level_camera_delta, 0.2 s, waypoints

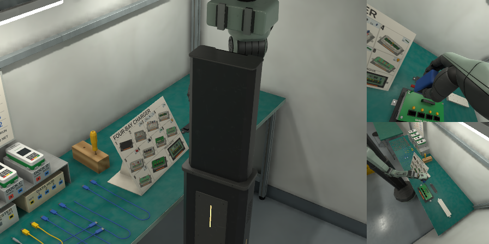R 76 1203 2102, 0 100 1, -70 0 72, 35, tips 12 29 148, 32 80 150, 10 85 149, -14 52 67. Base. Camera 1428, 0 53 85, 100 0 0

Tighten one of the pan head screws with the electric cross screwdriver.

R501504500500501500485t516540486i497481494m497478492r500500500 B500500500
